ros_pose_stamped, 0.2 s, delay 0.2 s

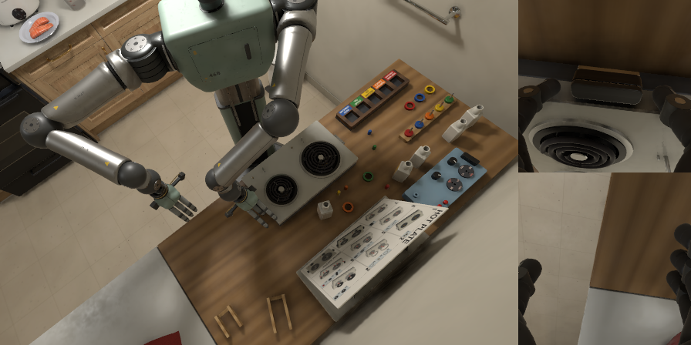R 388 -343 183, 0 0 -100, 78 62 0, 115, tips 0 -67 145, 23 66 147, 0 66 147, -23 66 147. L 432 -68 67, -3 25 -97, -92 -38 -7, 81, tips 0 52 144, 23 -103 128, 0 -47 147, -23 -103 128. Base. Camera 826 -4 1204, -41 -1 -91, 26 96 -13
right_pose: {position: {x: 0.3880, y: -0.3432, z: 0.1825}, orientation: {x: 0.434, y: 0.901, z: 0.001, w: 0.000}}
right_gripper: {position: 0.1147}
right_thumb: {thumb_x: 0.0000, thumb_y: -0.0667, thumb_z: 0.1448}
right_index: {index_x: 0.0230, index_y: 0.0655, index_z: 0.1467}
right_middle: {middle_x: 0.0000, middle_y: 0.0657, middle_z: 0.1467}
right_ring: {ring_x: -0.0230, ring_y: 0.0655, ring_z: 0.1469}
left_pose: {position: {x: 0.4323, y: -0.0684, z: 0.0669}, orientation: {x: -0.827, y: 0.547, z: 0.084, w: 0.096}}
left_gripper: {position: 0.0815}
left_thumb: {thumb_x: 0.0000, thumb_y: 0.0524, thumb_z: 0.1443}
left_index: {index_x: 0.0230, index_y: -0.1033, index_z: 0.1284}
left_middle: {middle_x: 0.0000, middle_y: -0.0468, middle_z: 0.1467}
left_ring: {ring_x: -0.0230, ring_y: -0.1033, ring_z: 0.1284}
base: {forward: 0.0000, left: 0.0000, turn_left: 0.000}

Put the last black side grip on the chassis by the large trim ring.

right_pose: {position: {x: 0.3879, y: -0.3431, z: 0.1826}, orientation: {x: 0.434, y: 0.901, z: 0.001, w: 0.000}}
right_gripper: {position: 0.1149}
right_thumb: {thumb_x: 0.0000, thumb_y: -0.0668, thumb_z: 0.1447}
right_index: {index_x: 0.0230, index_y: 0.0649, index_z: 0.1466}
right_middle: {middle_x: 0.0000, middle_y: 0.0663, middle_z: 0.1469}
right_ring: {ring_x: -0.0230, ring_y: 0.0646, ring_z: 0.1468}
left_pose: {position: {x: 0.4320, y: -0.0692, z: 0.0859}, orientation: {x: -0.827, y: 0.547, z: 0.084, w: 0.096}}
left_gripper: {position: 0.0736}
left_thumb: {thumb_x: 0.0000, thumb_y: 0.0460, thumb_z: 0.1448}
left_index: {index_x: 0.0230, index_y: -0.1028, index_z: 0.1283}
left_middle: {middle_x: 0.0000, middle_y: -0.0446, middle_z: 0.1470}
left_ring: {ring_x: -0.0230, ring_y: -0.1028, ring_z: 0.1283}
